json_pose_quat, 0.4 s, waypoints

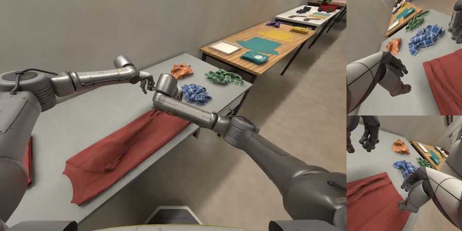R 669 -1 932, 0 0 -100, 92 -39 0, 39, tips 14 23 134, 25 79 136, 7 78 136, -11 80 132. L 794 156 933, 0 0 -100, -82 57 0, 32, tips 15 -26 134, 25 -75 135, 6 -75 135, -11 -75 131. Base. Head 0 49. Camera 135 1 1445, 66 0 -75, 0 -100 0
{"right": {"position": [0.669, -0.001, 0.932], "rotation": [0.000, -0.834, -0.552, 0.003], "gripper": 0.039, "thumb": [0.014, 0.023, 0.134], "index": [0.025, 0.079, 0.136], "middle": [0.007, 0.078, 0.136], "ring": [-0.011, 0.080, 0.132]}, "left": {"position": [0.794, 0.156, 0.933], "rotation": [0.002, 0.466, -0.885, -0.001], "gripper": 0.032, "thumb": [0.015, -0.026, 0.134], "index": [0.025, -0.075, 0.135], "middle": [0.006, -0.075, 0.135], "ring": [-0.011, -0.075, 0.131]}, "base": [0.000, 0.000, 0.000], "head": [-0.001, 0.849]}

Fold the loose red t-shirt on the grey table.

{"right": {"rotation": [-0.001, -0.834, -0.552, 0.003], "gripper": 0.040, "index": [0.025, 0.078, 0.136], "ring": [-0.011, 0.079, 0.131]}, "left": {"position": [0.795, 0.156, 0.932], "thumb": [0.014, -0.026, 0.134], "index": [0.024, -0.075, 0.135], "ring": [-0.012, -0.075, 0.131]}, "base": [-0.020, 0.030, -0.158], "head": [0.000, 0.849]}
